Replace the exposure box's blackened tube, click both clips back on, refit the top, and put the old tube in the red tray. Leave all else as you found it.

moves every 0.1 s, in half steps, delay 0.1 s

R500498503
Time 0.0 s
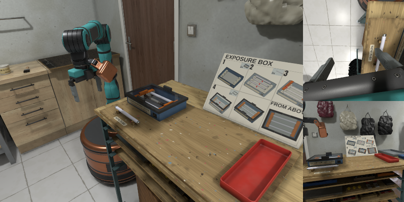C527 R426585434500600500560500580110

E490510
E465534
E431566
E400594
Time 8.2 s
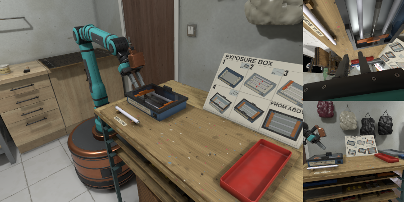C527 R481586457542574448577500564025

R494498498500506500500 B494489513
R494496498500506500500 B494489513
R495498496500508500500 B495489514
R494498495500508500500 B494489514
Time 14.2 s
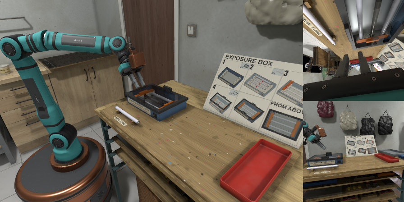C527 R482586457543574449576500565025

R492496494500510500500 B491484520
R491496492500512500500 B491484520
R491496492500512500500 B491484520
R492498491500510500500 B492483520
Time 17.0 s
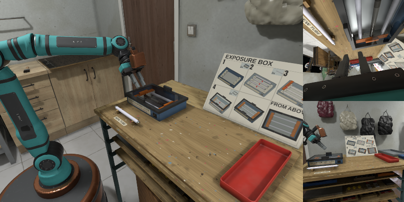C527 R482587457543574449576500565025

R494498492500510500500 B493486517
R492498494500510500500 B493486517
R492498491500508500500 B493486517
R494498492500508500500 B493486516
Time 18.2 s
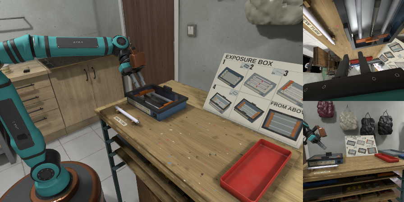C527 R482586457543574449576500565025

R494498492500508500500 B493488515
R492498494498506499500 B493488514
R494498492500506500500 B494488514
R494498495500506500500 B494488514
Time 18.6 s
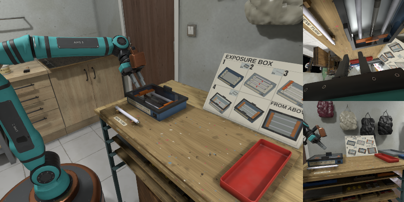C527 R482586457543574449576500564025

R494498495500508500500 B494489514
R495498493500508500500 B494489514
R495496493500508500500 B495489513
R495498493500506500500 B495489513
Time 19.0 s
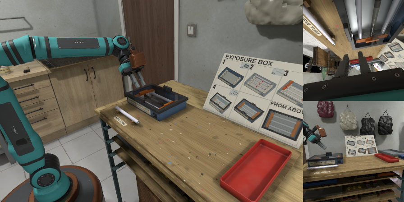C527 R482587457543574449576500565025

R495498493500506500500 B495489513
R492498494500506500500 B494490513
R494496495500506500500 B494490512
R494496495500506500500 B495490512
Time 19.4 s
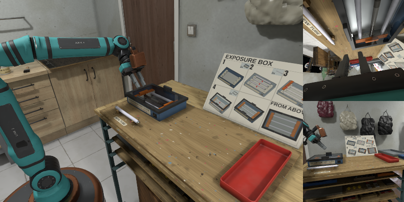C527 R483587457543574449576500565025

R495498493500506500500 B495490512
R497498495500506500500 B495491511
R495498493500506500500 B495491511
R494496495500506500500 B495491511
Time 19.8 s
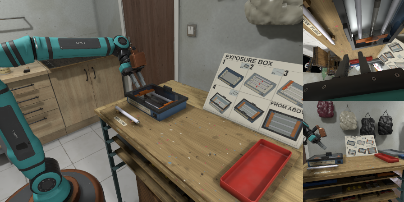C527 R483587457543574449576500565025

R494498495500506500500 B495491511
R494498495500506500500 B496491510
R495498496 B496491510
R498498496500504500500 B496492510
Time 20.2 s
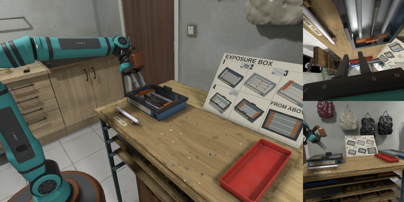C527 R482586457543574449577500564025

R497496495500504500500 B496492510
R494496495500506500500 B496492509
R495498496 B496493509
R494498495500506500500 B496493509
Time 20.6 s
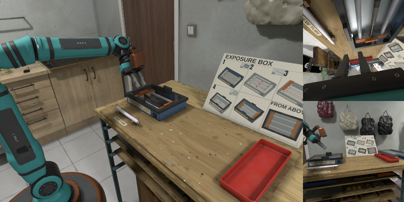C527 R483586457543575449576500565025

R495498496 B496493509
R497498495498504499500 B496493508
R497498495500504500500 B497494508
B497494507
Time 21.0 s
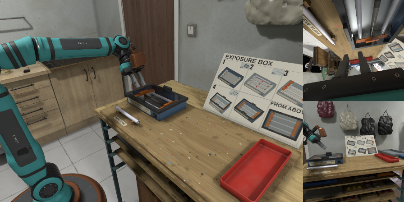C527 R483586457543574449576501565025

R495498496500504500500 B497494507
B497494507
R495498496501504498500 B497494507
R495498496 B497495506
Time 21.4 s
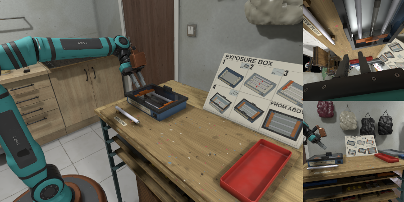C527 R483586457543574449576501565025

R497496495500504500500 B497495506
B498495506
R497498497500504500500 B498496505
R497498497 B498496505
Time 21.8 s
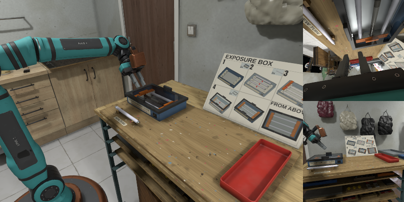C527 R483586457543574449576500565025

B498496505
R498498496500502500500 B498496505
R497498497 B498497504
B498497504
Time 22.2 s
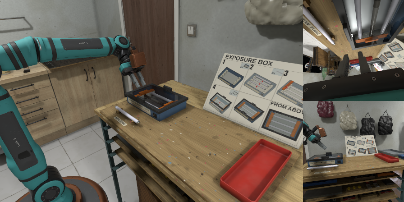C527 R483586457543574449576500565025

R497498497500502500500 B499497503
R497498497 B499497503
R497498497 B499498503
R497496497500502500500 B499498503
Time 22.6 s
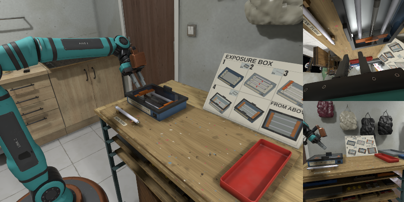C527 R483587457543574449576500564025

B499498502
hold
R497498497 B499499501
hold
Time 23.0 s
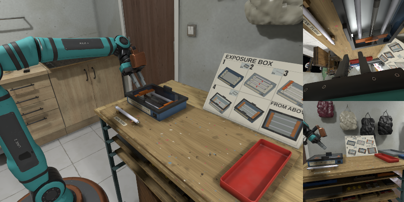C527 R483586457543574449577501564025

B499499501
hold
hold
hold
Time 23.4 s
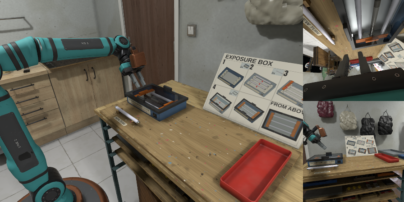C527 R483586457543574449576501564025

R493516499500502500500
R490534499
R488544498501504498500
R488540498
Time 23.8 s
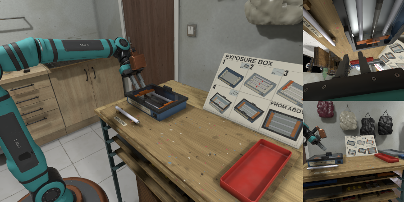C527 R482590457542574448577501564025

R491524498
hold
R498502499
R498500499
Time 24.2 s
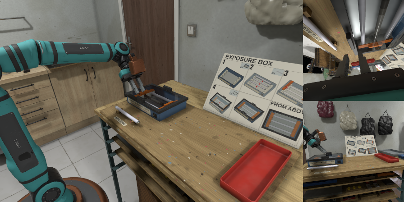C527 R481594457542574448578500563025

hold
hold
R498516499
R498534499
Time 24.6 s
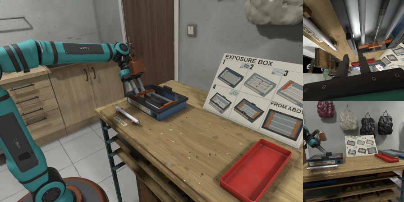C527 R481594457542574448578500563025

R498548499
R498546499
R497536497
R498524499
